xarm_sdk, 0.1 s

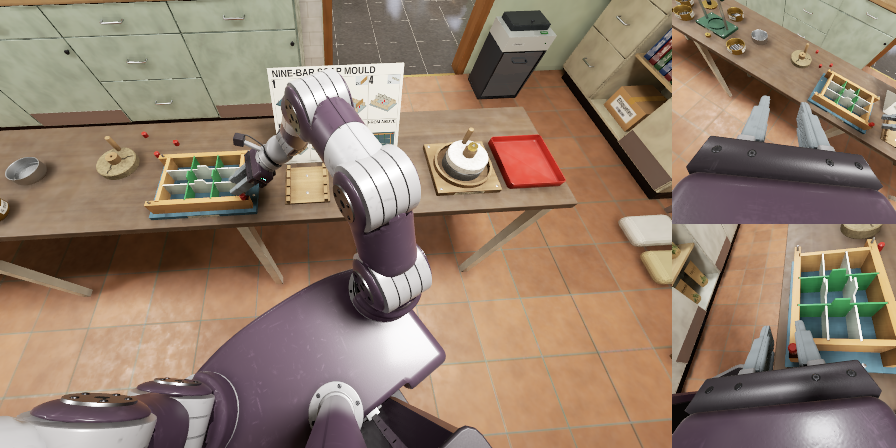R 531 -55 142, 27 76 -59, 94 -33 1, 32. L 436 403 389, 82 -7 -57, -9 -100 -1, 40. Base. Camera -6 -35 771, 39 -26 -88, -56 -83 0
right.set_servo_cartesian([531.0, -54.8, 141.9, 179.1, -53.9, 71.2])
right.set_gripper_position(288)
left.set_servo_cartesian([435.9, 403.4, 388.6, -179.3, -55.1, -5.5])
left.set_gripper_position(362)
base.move(0.0, 0.0, 0.0)

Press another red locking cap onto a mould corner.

right.set_servo_cartesian([523.0, -52.9, 143.8, 179.4, -54.1, 85.4])
left.set_servo_cartesian([437.0, 403.2, 388.2, -179.2, -55.1, -5.6])
base.move(0.0, -0.1, 0.0)
